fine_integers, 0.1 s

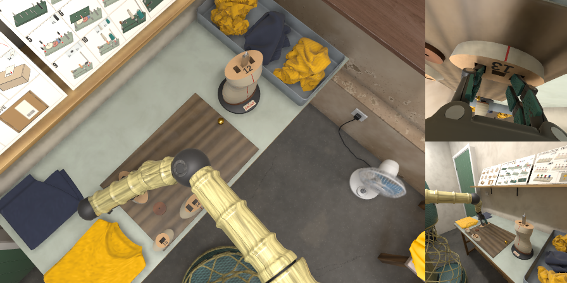R 688 142 46, 21 -64 -74, 95 30 1, 55. Base. Camera 375 -90 1452, 24 -11 -97, -43 -90 -1
68845,14225,4566,14711,19992,-5568,5496,0,0,0

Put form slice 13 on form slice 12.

68838,14233,4564,14710,19992,-5567,1497,3,1,-1
